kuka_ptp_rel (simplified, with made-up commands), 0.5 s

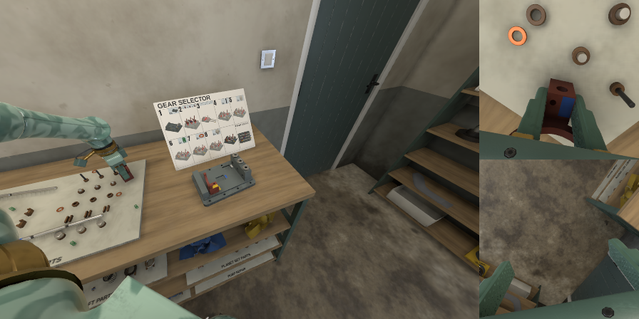R joints 141 32 -119 44 -128 156 122, 516 -368 481, 0 0 -100, 0 100 0, 110. L joints -48 111 8 68 143 -63 -25, 387 641 44, 1 0 -100, 34 94 0, 28. Torso joints 363. Base. Camera 136 30 527, 70 27 -66, 36 -93 0

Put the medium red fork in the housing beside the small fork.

R: PTP_REL {A1 -0.05, A2 0.02, A3 -0.01, A4 -0.10, A5 0.00, A6 -0.03, A7 -0.08}
L: PTP_REL {A1 23.13, A2 1.99, A3 -13.34, A4 6.26, A5 0.81, A6 -9.43, A7 10.29}
L: GRIP(17.5)
